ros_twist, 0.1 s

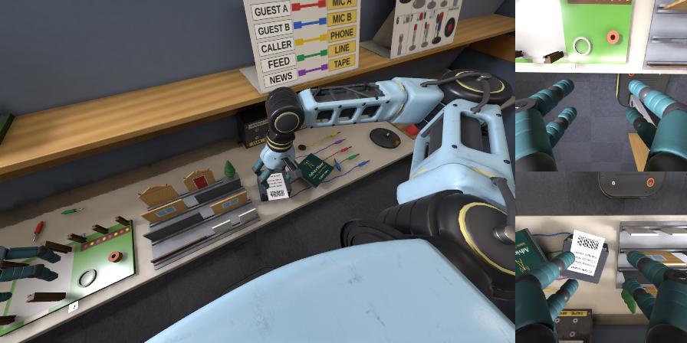R 351 -202 992, 0 0 -100, 0 100 0, 56, tips 19 -36 131, 19 36 131, -19 36 131, -19 -36 131. L 351 378 1000, 0 0 -100, 0 -100 0, 59, tips 19 38 131, 19 -38 131, -19 -38 131, -19 38 131. Base. Head -26 54. Camera 118 -31 1413, 52 -26 -81, -44 -90 0

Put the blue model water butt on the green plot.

right_twist: {linear: {x: 0.113, y: -0.162, z: -0.060}, angular: {x: -0.09, y: -0.18, z: -0.19}}
right_gripper: {position: 0.033}
right_thumb: {thumb_x: 0.000, thumb_y: 0.018, thumb_z: 0.001}
right_index: {index_x: 0.000, index_y: -0.013, index_z: 0.001}
right_middle: {middle_x: 0.000, middle_y: -0.013, middle_z: 0.001}
right_ring: {ring_x: 0.000, ring_y: 0.013, ring_z: 0.001}
left_twist: {linear: {x: 0.000, y: 0.000, z: 0.000}, angular: {x: 0.00, y: 0.00, z: 0.00}}
left_gripper: {position: 0.060}
left_thumb: {thumb_x: 0.000, thumb_y: 0.000, thumb_z: 0.000}
left_index: {index_x: 0.000, index_y: 0.000, index_z: 0.000}
left_middle: {middle_x: 0.000, middle_y: 0.000, middle_z: 0.000}
left_ring: {ring_x: 0.000, ring_y: 0.000, ring_z: 0.000}
cmd_vel: {linear: {x: 0.000, y: 0.000}, angular: {z: 0.00}}
head: {pan: 0.00, tilt: 0.00}
